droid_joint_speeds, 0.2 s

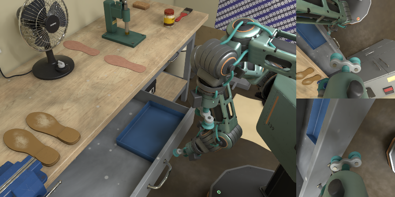R joints 123 -10 44 128 65 6 -52, 433 -149 705, 41 -41 -81, -90 -6 -43, 40. L joints 157 -5 53 78 71 -73 -18, 458 13 1086, 0 0 -100, 0 100 0, 40. Torso joints 475. Camera 724 447 1599, -18 -72 -67, -97 25 0

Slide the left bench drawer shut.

[0.00, 0.13, -0.12, -0.05, -0.06, 0.08, -0.19, 0.00, 0.00, -0.01, -0.01, -0.01, 0.00, -0.01, 0.00, 0.00, 0.000]
